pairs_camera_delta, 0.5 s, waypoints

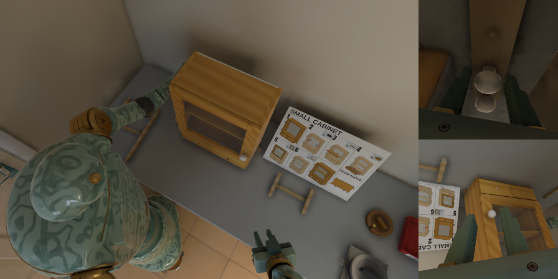R 167 299 799, -11 -28 95, -99 13 -8, 30. L -21 -209 1354, 33 60 73, 60 -73 33, 42. Base. Camera 1181, -1 -42 -91

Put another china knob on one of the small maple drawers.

R: position x=+0 y=+0 z=+0 | L: position x=+0 y=-1 z=-1 grip=-42 | base forward=+0 left=+0 turn_left=+0.0
